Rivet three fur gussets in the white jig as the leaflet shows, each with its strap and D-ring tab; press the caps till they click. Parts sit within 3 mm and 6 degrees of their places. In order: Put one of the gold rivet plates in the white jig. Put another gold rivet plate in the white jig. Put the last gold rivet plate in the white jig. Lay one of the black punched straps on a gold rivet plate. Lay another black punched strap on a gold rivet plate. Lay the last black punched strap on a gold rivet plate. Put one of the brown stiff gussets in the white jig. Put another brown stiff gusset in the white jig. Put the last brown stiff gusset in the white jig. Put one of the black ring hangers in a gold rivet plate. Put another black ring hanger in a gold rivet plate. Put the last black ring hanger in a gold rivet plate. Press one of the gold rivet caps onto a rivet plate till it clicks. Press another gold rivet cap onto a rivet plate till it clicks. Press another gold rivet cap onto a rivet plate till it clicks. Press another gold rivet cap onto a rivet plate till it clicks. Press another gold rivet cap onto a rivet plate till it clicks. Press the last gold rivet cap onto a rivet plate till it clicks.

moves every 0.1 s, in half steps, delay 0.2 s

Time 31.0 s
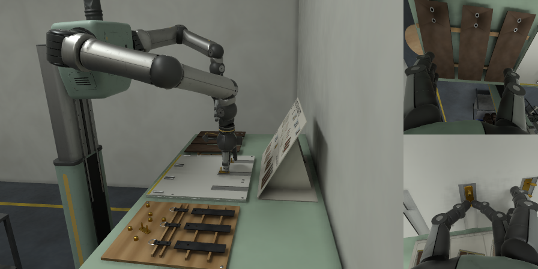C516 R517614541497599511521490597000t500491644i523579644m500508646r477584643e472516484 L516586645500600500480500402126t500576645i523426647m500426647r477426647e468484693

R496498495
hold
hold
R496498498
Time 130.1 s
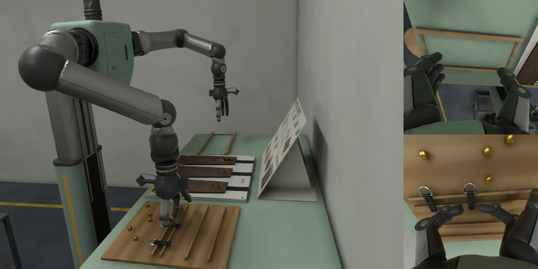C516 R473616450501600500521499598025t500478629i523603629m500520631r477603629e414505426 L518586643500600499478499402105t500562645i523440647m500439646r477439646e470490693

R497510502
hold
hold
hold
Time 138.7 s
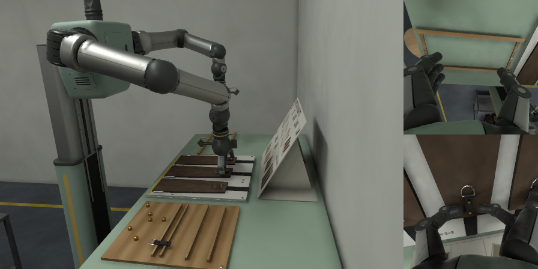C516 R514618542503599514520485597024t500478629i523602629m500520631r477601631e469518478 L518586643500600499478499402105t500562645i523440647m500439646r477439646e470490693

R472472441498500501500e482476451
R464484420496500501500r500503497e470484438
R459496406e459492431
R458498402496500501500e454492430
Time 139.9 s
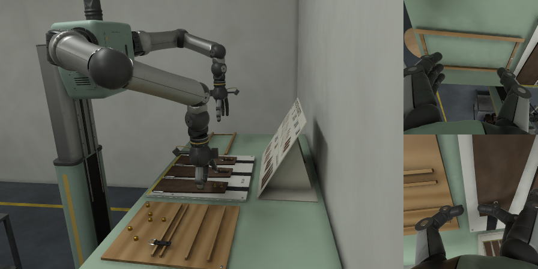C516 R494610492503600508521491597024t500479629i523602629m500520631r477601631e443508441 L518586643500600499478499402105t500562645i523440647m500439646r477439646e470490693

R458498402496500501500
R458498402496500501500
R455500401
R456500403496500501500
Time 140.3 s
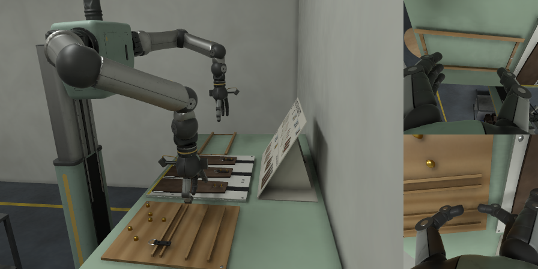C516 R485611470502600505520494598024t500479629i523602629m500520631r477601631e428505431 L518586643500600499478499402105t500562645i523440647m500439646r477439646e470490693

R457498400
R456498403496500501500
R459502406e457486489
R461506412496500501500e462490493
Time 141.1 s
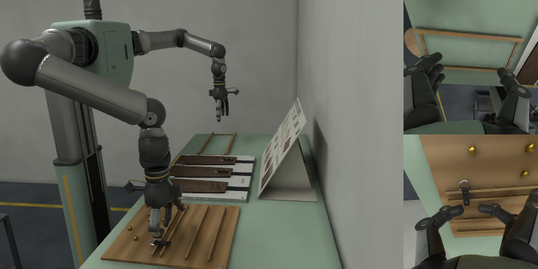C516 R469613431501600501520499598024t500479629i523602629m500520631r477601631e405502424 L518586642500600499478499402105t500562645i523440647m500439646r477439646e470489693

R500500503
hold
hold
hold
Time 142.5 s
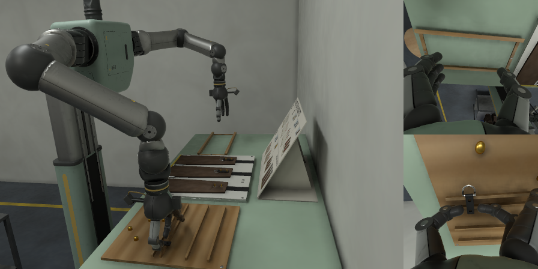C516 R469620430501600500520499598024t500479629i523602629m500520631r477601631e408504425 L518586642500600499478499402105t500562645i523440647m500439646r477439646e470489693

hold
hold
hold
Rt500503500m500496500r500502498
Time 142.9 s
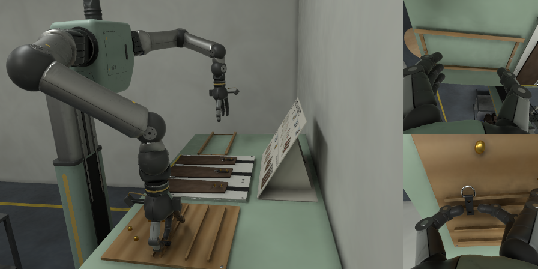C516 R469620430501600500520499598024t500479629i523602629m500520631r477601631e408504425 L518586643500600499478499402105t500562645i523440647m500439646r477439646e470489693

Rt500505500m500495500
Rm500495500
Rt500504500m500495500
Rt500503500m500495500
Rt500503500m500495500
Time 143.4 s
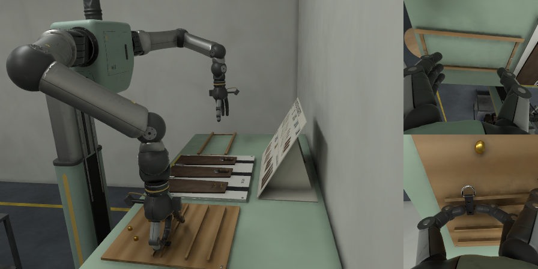C516 R469620430501600500520499598015t500483629i523602629m500515631r477600632e408504425 L518586643500600499478499402105t500562645i523440647m500439646r477439646e470489693

Rt500503500m500495500
Rt500504500m500495500
Rt500501499m500497498
Rt500502497i500497502m500495496r500500499
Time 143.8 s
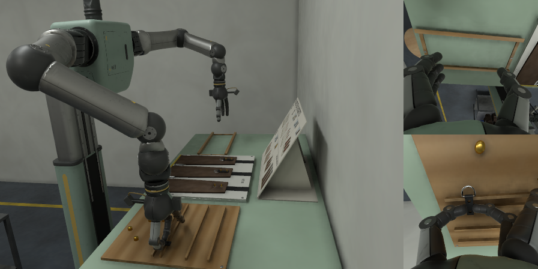C516 R469620430501600500520499598008t500485630i523602629m500511631r477600632e408504425 L518586643500600499478499402105t500562645i523440647m500439646r477439646e470489693

R498494501i500495504r500498501
R500480500t500505498i500494505m500493497r500497502
R501468504t500506498i500494505m500493497r500498502
R504460512t500506497i500494505m500492496r500498501
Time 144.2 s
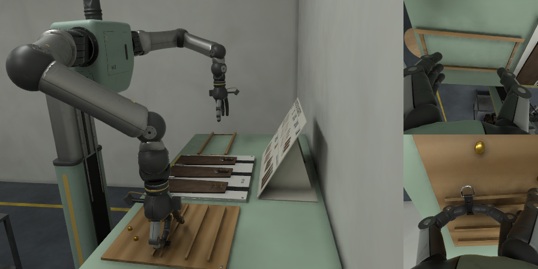C516 R469619430501600500520499598008t500484629i523599632m500510630r477595635e408504425 L518586642500600499478499402105t500562645i523440647m500439646r477439646e470489693

R510466525i500493505m500491495r500498501
R517476540i500493504r500497502
R527486557503500500500i500494504r500493504
R537494577504500499500i500494504r500493504e547502510
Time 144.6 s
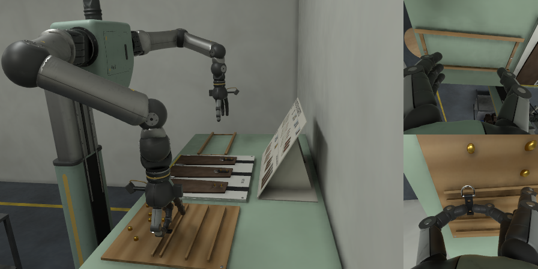C516 R471612433502600500520499598008t500485629i523591638m500510631r477591638e406502424 L518586643500600499478499402105t500562645i523440647m500439646r477439646e470489693

R543498590506500498500i500493504e561504515
R544498594i500496502r500495503e563508518
R546498597504500499500t500506496r500495503e567512523
R545498596506500498500i500498501e570514528
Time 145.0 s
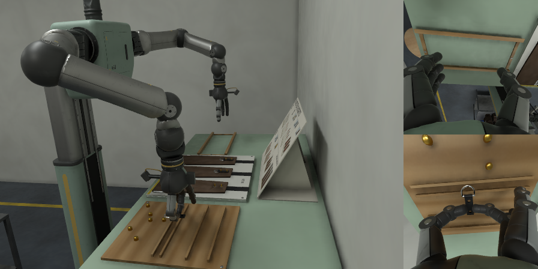C516 R479611450502600504520496598008t500485629i523583643m500510631r477585642e415502426 L518586643500600499478499402105t500562645i523440647m500439646r477439646e470489693

R546498597506500498500e571514533
R545500596506500498500e572514537
R546498597506500498500
R544498594504500499500
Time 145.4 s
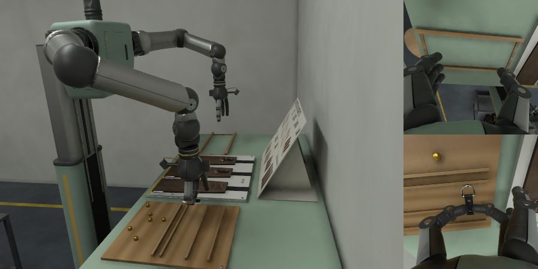C516 R489611472503600507520492598008t500485629i523581644m500510631r477580645e429505432 L518586643500600499478499402105t500562645i523440647m500439646r477439646e470490693

R546498597504500499500
R547498595506500498500
R544502594e563510556
R540506585503500498500
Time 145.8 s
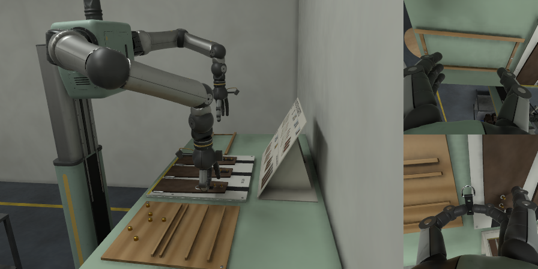C516 R501611496503599511520488597008t500485629i523581644m500510631r477580645e447509444 L518586643500600499478499402105t500562645i523440647m500439646r477439646e470489693

R530512565503500498500
R512520531
R502518506
R498510497
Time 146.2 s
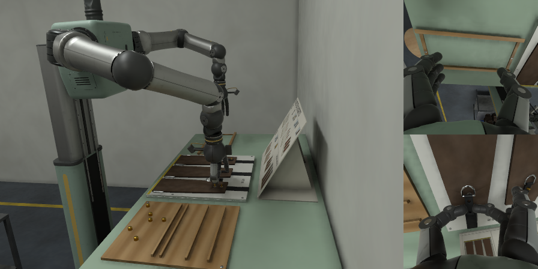C516 R507614510503599513520486597008t500485629i523581644m500510631r477580645e456512454 L518587643500600499478499402105t500562645i523440647m500439646r477439646e470490693

hold
hold
hold
R497500500
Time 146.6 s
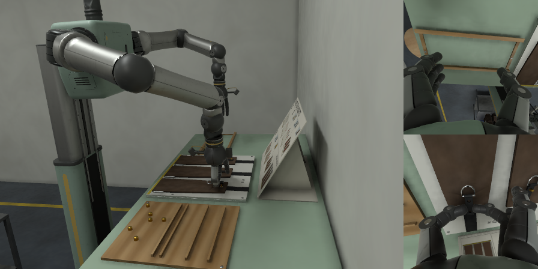C516 R507615509504599513520486597008t500485629i523581644m500510631r477580645e456513454 L518586643500600499478499402105t500562645i523440647m500439646r477439646e470490693

R497502500503500500500
R497504500
R499504498
R499504498
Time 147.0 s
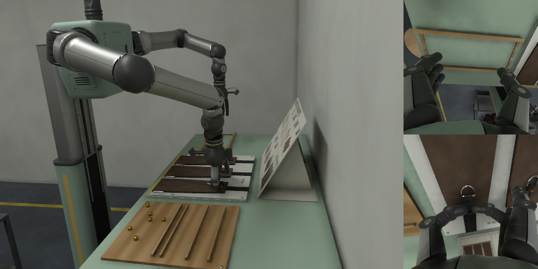C516 R507616510504599514520485597008t500485629i523581644m500510631r477580645e455513454 L518586643500600499478499402105t500562645i523440647m500439646r477439646e470490693

R497506500
R497506500
R499506498
hold
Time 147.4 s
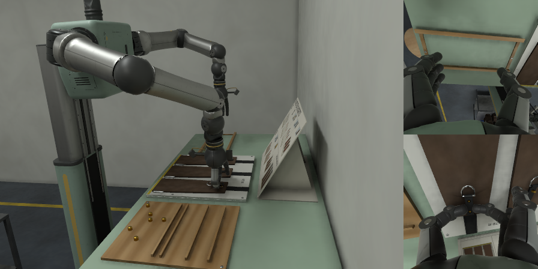C516 R507617510503599515520485597008t500485629i523581644m500510631r477580645e455514454 L518586643500600499478499402105t500562645i523440647m500439646r477439646e470490693

R497500500
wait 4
R496498498
hold
R498500497
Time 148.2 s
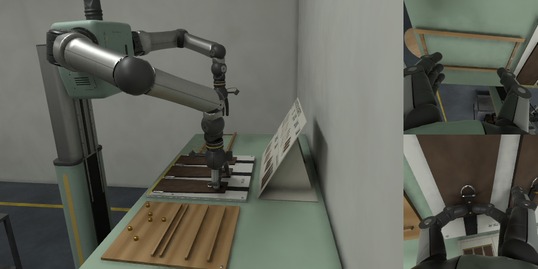C516 R508618510504599515520485597008t500485629i523581644m500510631r477580645e456515454 L518586643500600499478499402105t500562645i523440647m500439646r477439646e470490693

hold
hold
Rt500505497m500493496
Rt500502499m500497499
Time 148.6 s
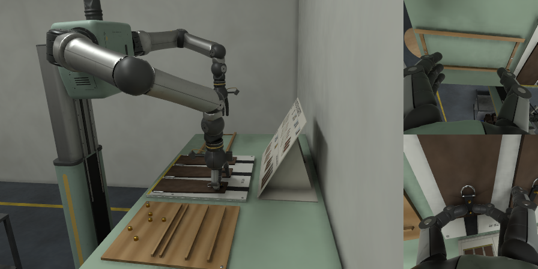C516 R507618509504599515520485597008t500485629i523581644m500510631r477580645e455515454 L518586643500600499478499402105t500562645i523440647m500439646r477439646e470490693

Rt500499500m500501500
hold
Rt500498500m500501500
R497498500t500498500i500501499m500502500r500501499
Rt500495500i500511493m500506500r500512493
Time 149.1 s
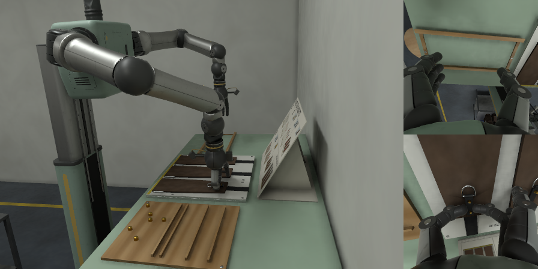C516 R507618509504599515520485597009t500484629i523581644m500511631r477580645e455515454 L518586643500600499478499402105t500562645i523440647m500439646r477439646e470490693

Rt500497500i500516490r500514492
Rt500499500i500515490r500513491
Ri500511492r500509493
R497496500i500507494
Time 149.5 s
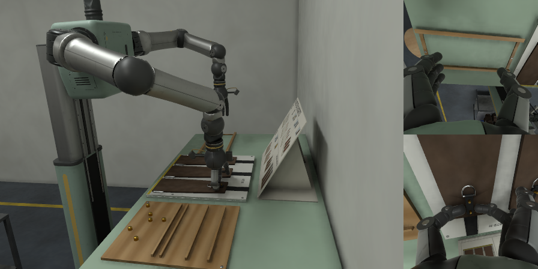C516 R507618509504599515520485597017t500481629i523590639m500515631r477589640e455515454 L518586643500600499478499402105t500562645i523440647m500439646r477439646e470490693

R497486500i500505496
R495474496r500505496
R483466487
R466462478498500501500
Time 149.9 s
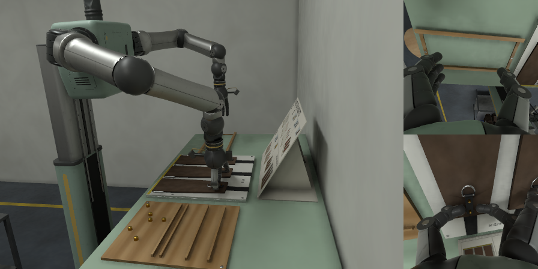C516 R507617509504599515520485597018t500481629i523601631m500517631r477594637e455514454 L518586643500600499478499402105t500562645i523440647m500439646r477439646e470490693

R444474461497500502500r500504497
R429488450496500501500r500504497
R419496443496500501500r500504497e445486451
R416500443496500501500r500504496
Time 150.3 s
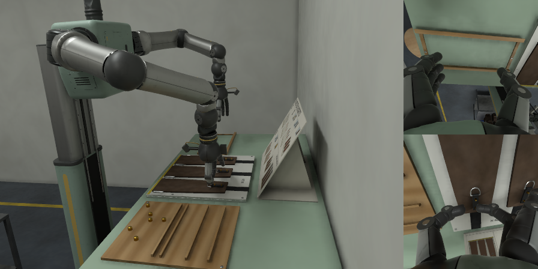C516 R501610505503599513520487597018t500481629i523602629m500517631r477597634e450510447 L518587643500600499478499402105t500562645i523440647m500439646r477439646e470490693

R415500441496500501500
R414500444494500502500r500503497
R413498442
R416498443497500502500
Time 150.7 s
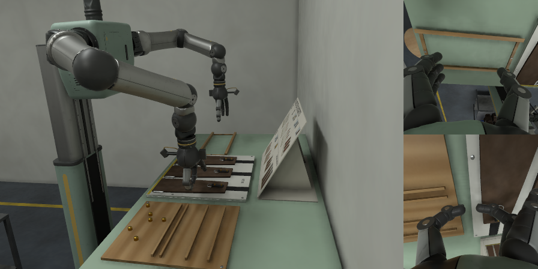C516 R483610492503599510520490597018t500481629i523602630m500517631r477601631e435508436 L518586643500600499478499402105t500562645i523440647m500439646r477439646e470490693

R416500443494500502500
R417502444494500502500
R427512451
R442522461497502502500
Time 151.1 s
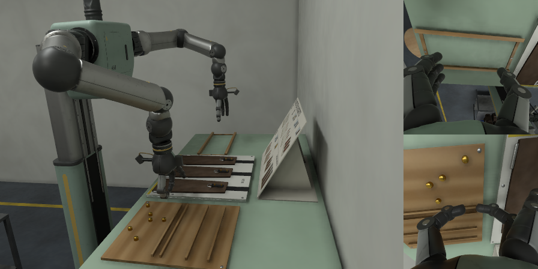C516 R463610477502600505520495598018t500481629i523602630m500517631r477602629e413505426 L518586643500600499478499402105t500562645i523440647m500439646r477439646e470490693

R466528478
R490526493499500498500
R499516498
R497504500
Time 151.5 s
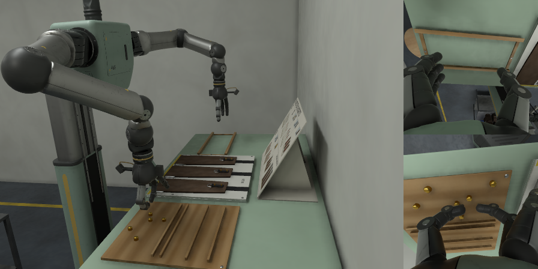C516 R453614470501600503521496598018t500481629i523602630m500517631r477602629e405506424 L518586643500600499478499402105t500562645i523440647m500439646r477439646e470490693

hold
hold
hold
hold
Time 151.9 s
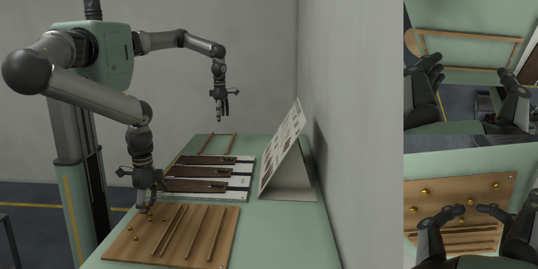C516 R453617470502600503521496598018t500481629i523602630m500517631r477602629e405506424 L518586643500600499478499402105t500562645i523440647m500439646r477439646e470490693

R501500502
hold
R500498503
hold
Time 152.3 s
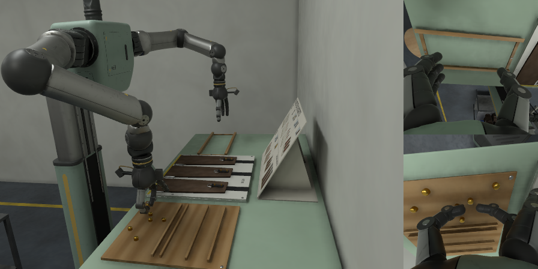C516 R453617470502600503521496598018t500481629i523602630m500517631r477602629e405506424 L518586643500600499478499402105t500562645i523440647m500439646r477439646e470490693

hold
hold
R497508500e512498503
R497518500498500501500
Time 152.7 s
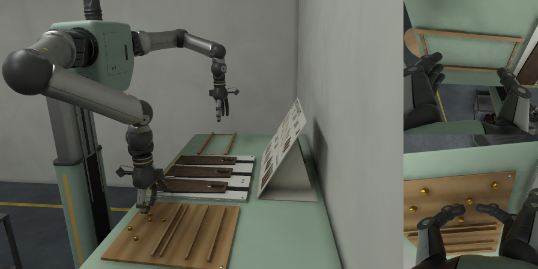C516 R453616471502600503521496598018t500481629i523602630m500517631r477602629e405506424 L518586643500600499478499402105t500562645i523440647m500439646r477439646e470490693

R497522500
R498518501
R498510501
hold
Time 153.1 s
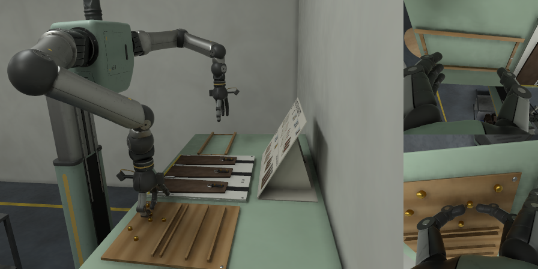C516 R453620470502600503521497598018t500481629i523602630m500517631r477602629e408507425 L518586643500600499478499402105t500562645i523440647m500439646r477439646e470490693

hold
hold
Rt500504500m500496500
Rt500505500m500494500
Rt500505500
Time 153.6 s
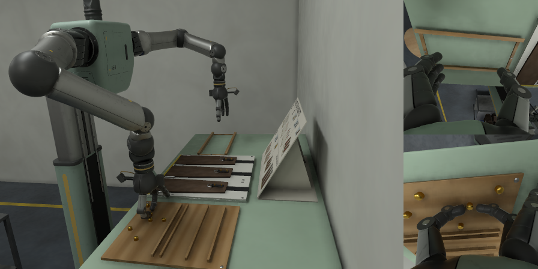C516 R453621471502600503521497598018t500482629i523602630m500517631r477602629e408508425 L518586643500600499478499402105t500562645i523440647m500439646r477439646e470490693

Rt500504499m500494499
Rt500504499m500494499
Rt500499499m500498499
R497500500t500501498i500498501m500496497r500497503
Ri500495504m500496497r500494505
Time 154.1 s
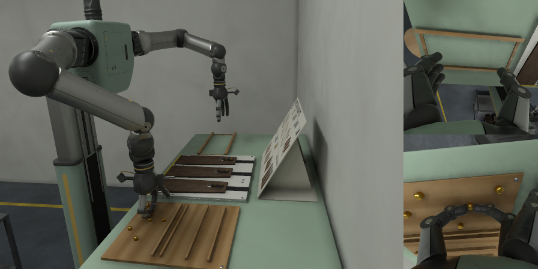C516 R453621471502600503521497598007t500486629i523602630m500511631r477602629e408508425 L518586643500600499478499402105t500562645i523440647m500439646r477439646e470490693

R497492500t500503498i500494505m500496498
R498480501i500494505r500494505
R500468503i500494505r500494505
R501458504t500503499i500494504r500493505
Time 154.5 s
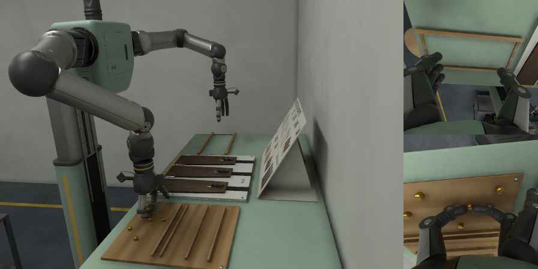C516 R453621470502600503521497598007t500485629i523598633m500510631r477598633e408507425 L518586643500600499478499402105t500562645i523440647m500439646r477439646e470490693

R507460512i500497502r500496503
R516468525
R527480544i500497501r500498501
R540490562501500502500r500499500
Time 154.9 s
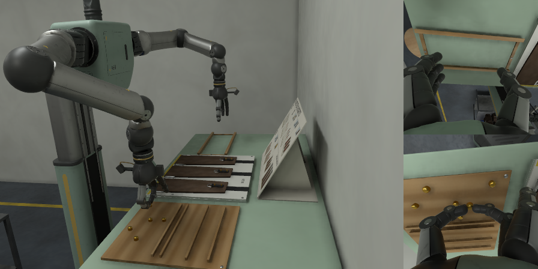C516 R454613472502600503521497598007t500486629i523591638m500510631r477591638e407505425 L518586643500600499478499402105t500562645i523440647m500439646r477439646e470490693

R548496576i500496502r500499500
R552498585r500497501e606516544
R557498592e611512553
R556498590e604512561
